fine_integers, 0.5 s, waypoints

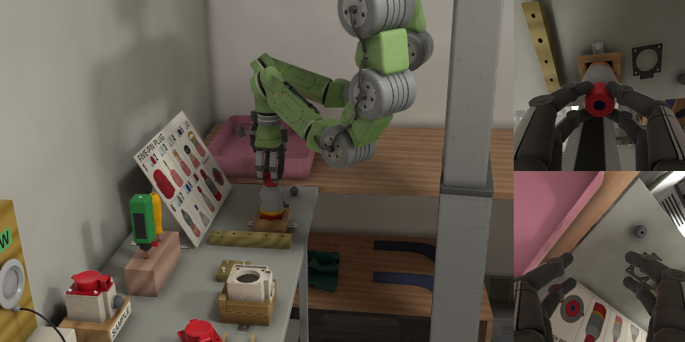R 451 -276 910, 0 0 -100, -77 63 0, 63, tips 19 -39 147, 18 40 146, -18 39 147, -18 -40 147. L 374 -33 927, 0 0 -100, 0 -100 0, 15, tips 19 15 146, 18 -16 146, -18 -14 145, -18 15 146. Base. Camera -68 1493 1582, 28 -89 -37, -96 -28 -4
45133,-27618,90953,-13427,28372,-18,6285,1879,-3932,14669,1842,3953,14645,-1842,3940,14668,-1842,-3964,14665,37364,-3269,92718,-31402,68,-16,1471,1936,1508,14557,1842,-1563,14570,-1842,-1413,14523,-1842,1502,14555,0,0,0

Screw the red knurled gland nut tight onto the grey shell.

45124,-27622,90954,-13429,28376,-33,6262,1877,-3925,14672,1842,3937,14649,-1842,3966,14626,-1842,-3962,14659,37391,-3287,92768,-31390,295,13,1695,1892,1692,14603,1842,-1717,14609,-1842,-1603,14576,-1842,1655,14569,-12,-9,-1
